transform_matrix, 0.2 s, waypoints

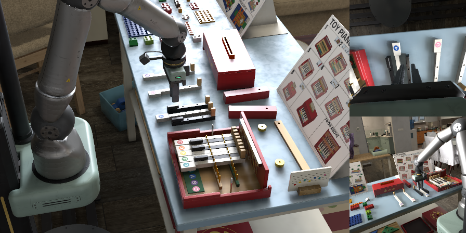R 406 139 62, 0 0 -100, -1 100 0, 18. Base. Camera 122 -1170 1059, 17 76 -63, 98 -22 -1
matrix: -1.000 -0.009 0.005 0.406 -0.009 1.000 0.002 0.139 -0.005 0.001 -1.000 0.062; gripper: 0.018
base: 0.000 0.000 0.000

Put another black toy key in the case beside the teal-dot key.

matrix: -1.000 -0.009 0.005 0.406 -0.009 1.000 0.002 0.140 -0.005 0.002 -1.000 0.033
